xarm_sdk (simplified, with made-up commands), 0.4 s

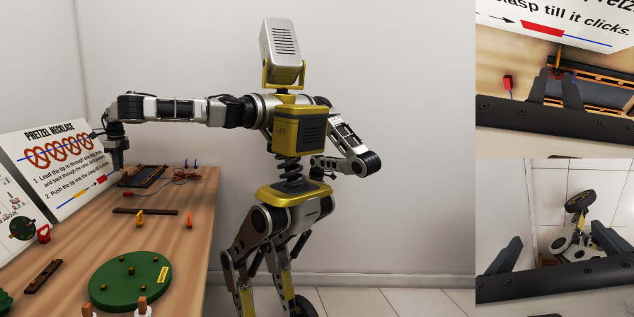R 80 -302 661, 0 -2 -100, -96 30 0, 110. L 411 526 864, 0 0 -100, 82 -58 0, 24. Base. Camera -709 678 1208, 80 -53 -27, -54 -84 4
right.set_servo_cartesian([79.8, -302.5, 660.6, -179.9, -0.9, -107.2])
right.set_gripper_position(850)
left.set_servo_cartesian([411.3, 525.8, 863.6, 179.9, -0.2, 54.8])
left.set_gripper_position(185)
base.move(0.0, 0.0, 0.0)

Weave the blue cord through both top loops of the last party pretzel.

right.set_servo_cartesian([79.8, -302.7, 660.8, -179.9, -0.9, -107.2])
left.set_servo_cartesian([416.5, 533.5, 843.8, 180.0, -0.2, 54.7])
base.move(0.1, -0.1, 0.0)
